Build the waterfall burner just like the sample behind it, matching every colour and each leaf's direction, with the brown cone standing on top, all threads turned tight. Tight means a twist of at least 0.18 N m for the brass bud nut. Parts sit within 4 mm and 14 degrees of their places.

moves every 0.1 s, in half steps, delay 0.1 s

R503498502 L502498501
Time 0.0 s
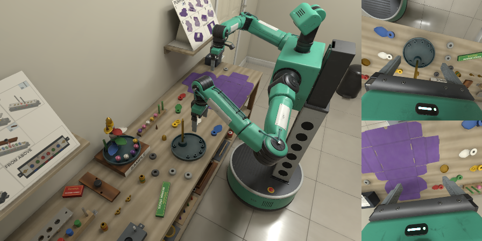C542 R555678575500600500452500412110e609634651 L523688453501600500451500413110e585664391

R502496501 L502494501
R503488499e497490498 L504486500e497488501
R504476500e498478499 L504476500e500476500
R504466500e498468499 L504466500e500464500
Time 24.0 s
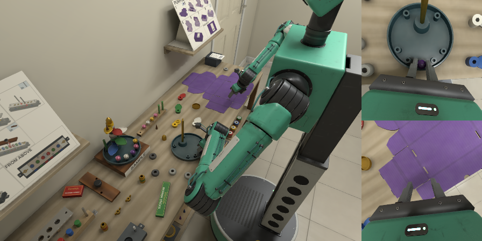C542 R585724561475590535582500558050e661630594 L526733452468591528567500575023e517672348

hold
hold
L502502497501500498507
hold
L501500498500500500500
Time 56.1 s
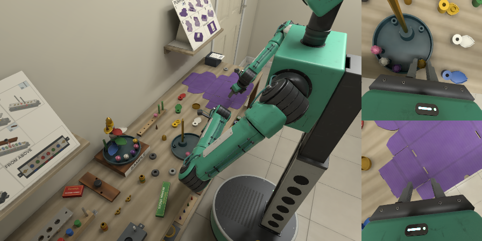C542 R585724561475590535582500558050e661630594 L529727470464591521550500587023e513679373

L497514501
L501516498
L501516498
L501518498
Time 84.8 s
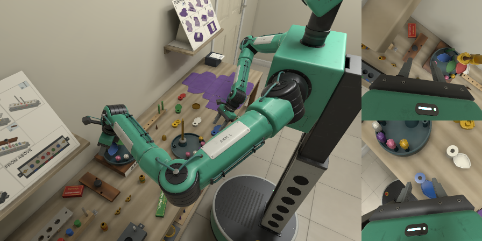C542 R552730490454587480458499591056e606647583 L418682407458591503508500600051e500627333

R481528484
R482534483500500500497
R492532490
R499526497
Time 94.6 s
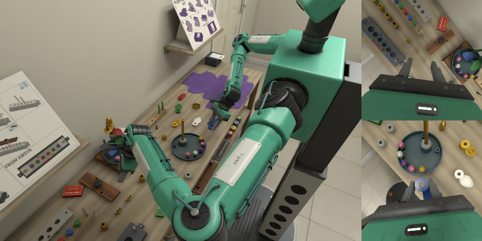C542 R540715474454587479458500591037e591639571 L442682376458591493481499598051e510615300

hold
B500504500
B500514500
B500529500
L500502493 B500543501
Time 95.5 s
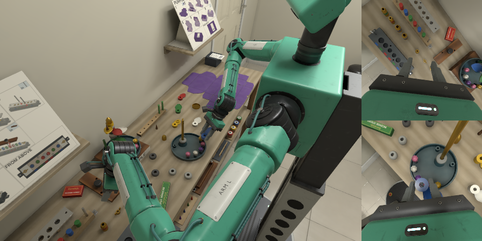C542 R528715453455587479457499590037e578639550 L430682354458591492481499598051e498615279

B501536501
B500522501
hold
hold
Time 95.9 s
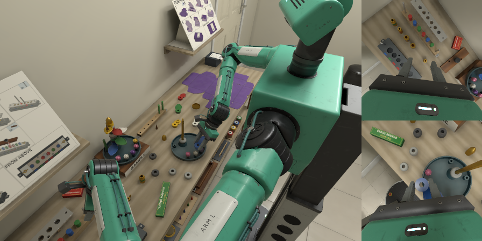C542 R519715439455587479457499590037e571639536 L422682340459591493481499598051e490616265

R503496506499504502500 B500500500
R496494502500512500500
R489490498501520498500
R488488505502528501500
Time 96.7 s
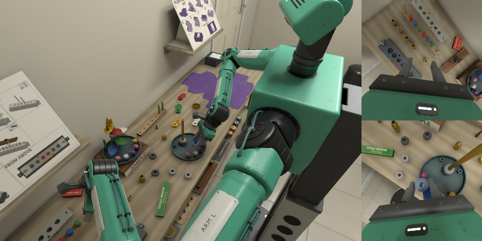C542 R516712442451587493484500599037e569644533 L422682340458591492481499598051e490615264

R488486512500538500500
R488484512502536501500
R490484513502536501500
R490484513500536500500
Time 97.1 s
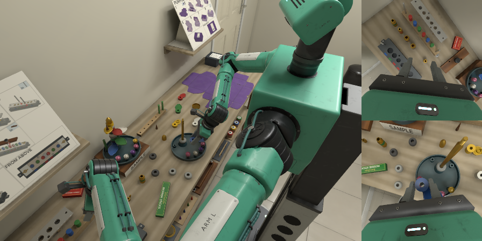C542 R513709444451587507513499599037e566648529 L422682340458591492481499598051e490615264

R490484513500538500500
R490486513502538501500
R491486511502536501500
R490484513500536500500
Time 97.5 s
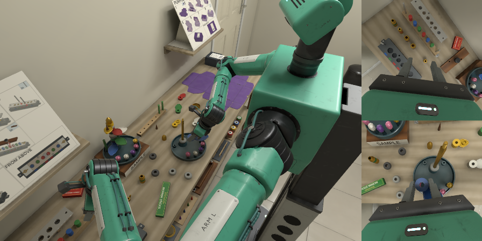C542 R510706447454587521540499592037e563652525 L422682340458591492481499598051e490615264

R493484512499536502500
R493484512500538500500
R493484512500538500500
R491484511502536501500
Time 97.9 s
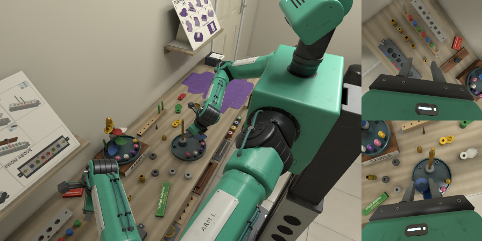C542 R508702450462587532564500577037e560656520 L422682340458591492481499598051e490615264

R491486511502536501500e472492484
R494484510500538500500e462470489
R494482510500538500500e458458492
R494484510500536500500e460456493
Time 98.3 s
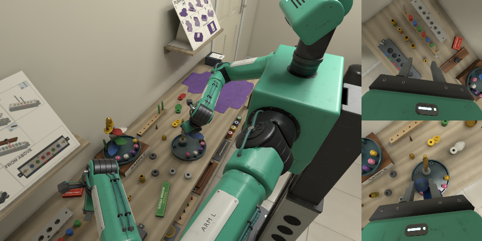C542 R506699452472586542583500555037e554654516 L422682340458591492481499598051e490615264

R492484509500536500500e462456494
R494484510500536500500e465454493
R494484510500538500500e467452492
R494484510500538500500e469450493
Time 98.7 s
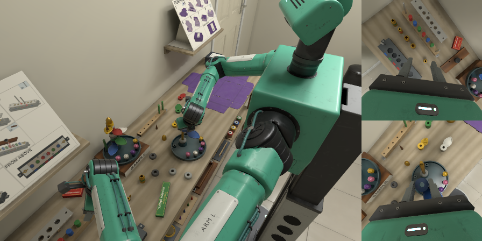C542 R504696454485586548595500530037e546645515 L422682340458591492481499598051e490616264

R493484508500536500500e471450494
R493484508500536500500e472448493
R493482508500538500500e475448492
R493482508499538502500e478446494
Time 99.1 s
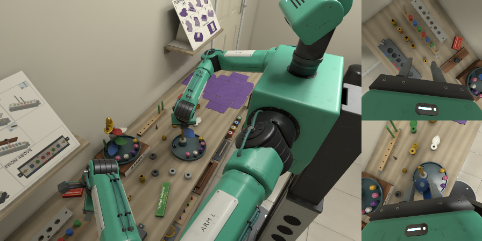C542 R502693456499586551600500502037e539634513 L422682340458591492481499598051e490615264

R493484508499536502500e479446492
R494484506500536500500e480446491
R494484506500536500500e481444489
R494484506500536500500e484444491
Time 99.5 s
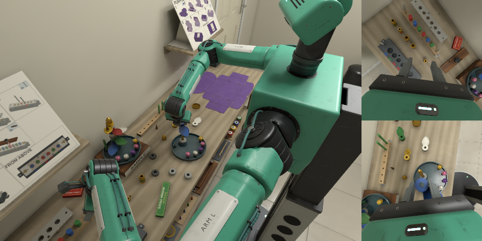C542 R500690458513586549597500474037e535622512 L422682340458591492481499598051e490615264

R494486506498532499500e487452490
R495488504498526499500e492464493
R498490503499518502500e494472494
R499492502501514503500e494474494
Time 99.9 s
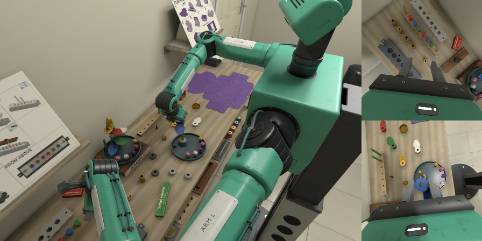C542 R498687459525586544587499451037e532611510 L422682340458591492481499598051e490615264

R502494501500510500500e493480491
R502494501500506500500e495484493
R501496503500504500500
hold
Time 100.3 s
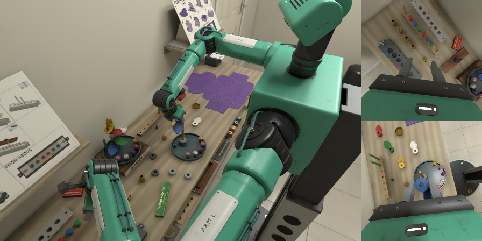C542 R497686459528586542583500445037e531606509 L422682340458591492481499598051e490615264

hold
hold
hold
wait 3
R512500514
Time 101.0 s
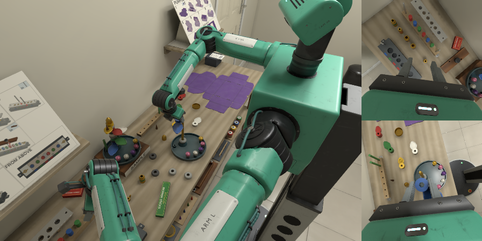C542 R497686459528586542583500444037e531606509 L422682340458591492481499598051e490615264

R521502528
R526506539
R528510540500498500500
R520518526
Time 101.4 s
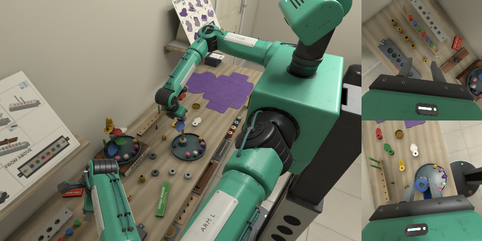C542 R500687464528586542583500444037e535606513 L422682340458591492481499598051e490615264

R508524510
R503524502
R503522499
R503530499e493512491
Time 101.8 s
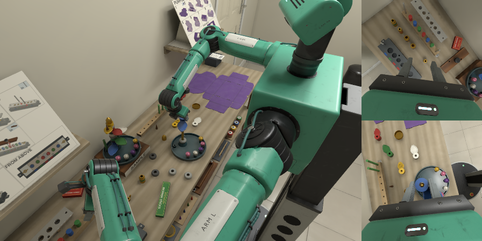C542 R503692468528586542583500445037e536609515 L422682340458591492481499598051e490615264

R503542502
R503560502
R503578502
R503588502
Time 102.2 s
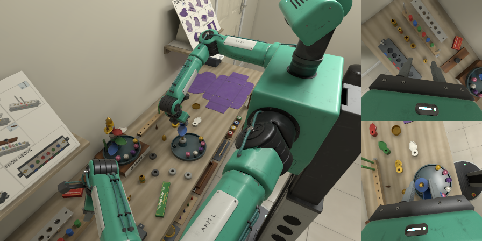C542 R502702468528586542583500445037e535614514 L422682340458591492481499598051e490616264

R503588502
R503582502e492550474
R503572502
R503552502
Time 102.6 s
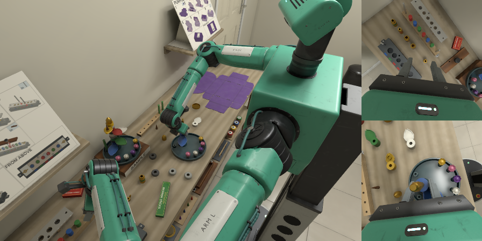C542 R502721467528586542583500445037e534626510 L422682340458591492481499598051e490615264

R505532503
R503512502
R503502502
hold
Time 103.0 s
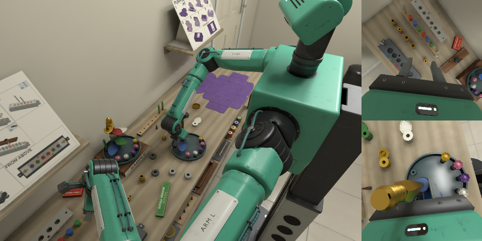C542 R502729467528586542583500445037e534631508 L422682340458591492481499598051e490615264

hold
hold
R503500502500500500510
hold
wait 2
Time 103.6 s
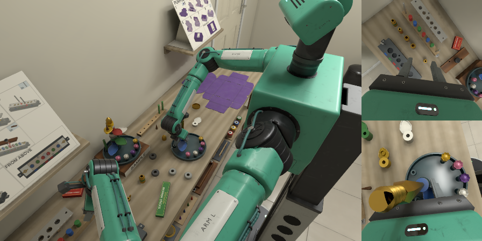C542 R502729467528586542583500445047e534631508 L422682340458591492481499598051e490615264

R502490497
R496478491
R489460480500498500500
R480444467500494500500
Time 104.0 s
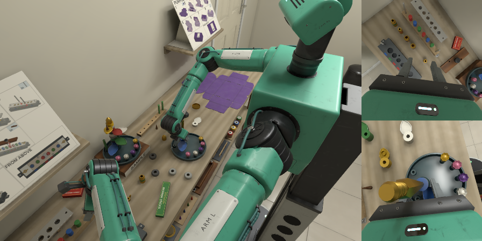C542 R502727467528586542583500445047e534630507 L422682340458591492481499598051e490615264

R476452463500484500500
R478480466500470500500e475482467
R481500470500464500503e476490463
R482506471499462502500
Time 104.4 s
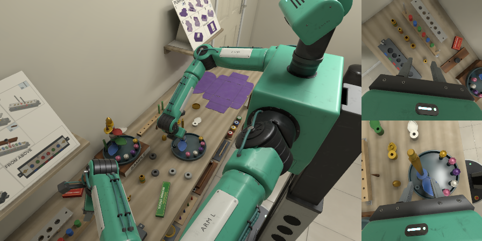C542 R497719459523586545590500456047e529625503 L422682340458591492481499598051e490615264

R483508469499460502500
R481508470500460500500
R481506470500462500500
R482506468499462502500
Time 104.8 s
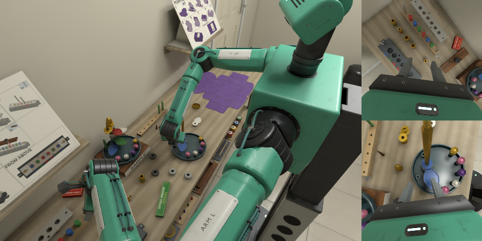C542 R492721453508586550599500484050e526624496 L422682340458591492481499598051e490615264

R482508468499462502503
R482508468500462500500e484494468
R482506468502462501500
R480506467499462502500
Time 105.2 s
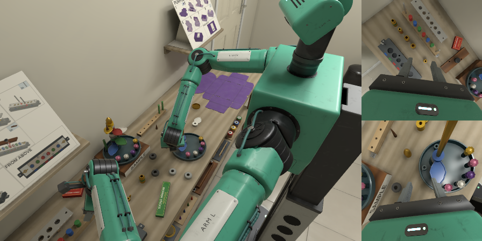C542 R488723445494586550599499513053e523624490 L422682340458591492481499598051e490615264

R482508468499462502500e496508484
R482506468500462500500e500522488
R483508467500462500503e501518491
R483508467499462502500e499512490
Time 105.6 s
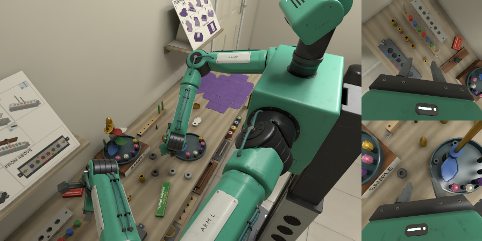C542 R483725438479586546591500541053e521625486 L422682340458591492481499598051e490615264

R481506466499460502500e499512490
R484506465500462500500e505526499
R484508465500462500500e507528500
R484508468499462502500
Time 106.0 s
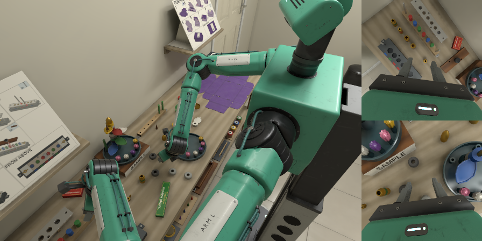C542 R478726430467586538575500566056e522629484 L422682340458591492481499598051e490615264

R483506467499462502503e500508493
R484506465500462500500e505524499
R484506468500464500500e504518498
R487506474499470502500e500506496
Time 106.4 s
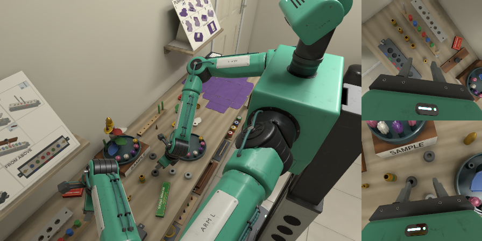C542 R474729422458586527553500585059e522632484 L422682340458591492481499598051e490615265

R492504479499476502500
R494502483500482500500
R497500489500488500500
R500500493500492500500e503510502
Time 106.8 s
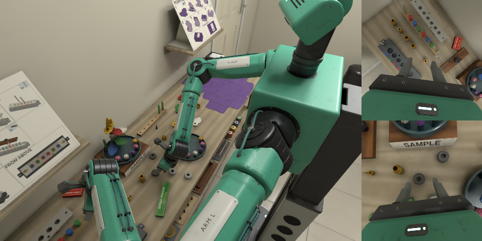C542 R471730417453586518536500593059e522633482 L422682340458591492481499598051e490615264

R500500496500494500500e508518507
Re509520508
R500498500499498502500
hold
